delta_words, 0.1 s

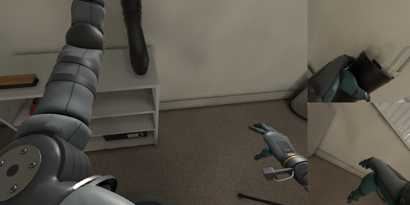R 397 526 241, 2 91 41, 5 -41 91, 96, tips 15 -12 123, 21 106 124, 4 106 125, -12 107 122, -28 104 102. L -96 -9 675, 52 30 80, 83 3 -56, 96, tips 15 14 122, 21 -106 124, 4 -105 126, -13 -103 122, -28 -101 104. Camera 1032, 0 76 65, 100 0 0

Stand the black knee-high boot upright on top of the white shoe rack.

R right 0 tipaway 0t500500500i500500500r500500500 L left 10 away 2 ccw 1 close 6t499469503i499529505m501516501r501512502l500500500
